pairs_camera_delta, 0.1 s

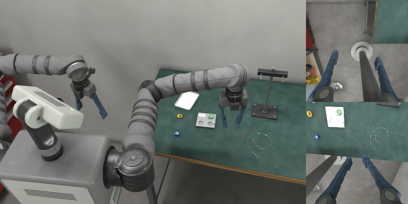R 323 85 1283, 11 71 69, 99 -5 -11, 34. L -273 39 1383, 11 71 70, 88 25 -40, 124. Camera 1180, -11 -71 -70

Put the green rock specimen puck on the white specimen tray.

R: position x=-14 y=-17 z=+79 rotation rx=+0.2 ry=-2.2 rz=-2.2 | L: position x=-5 y=+0 z=+1 rotation rx=-0.1 ry=-0.6 rz=-0.1
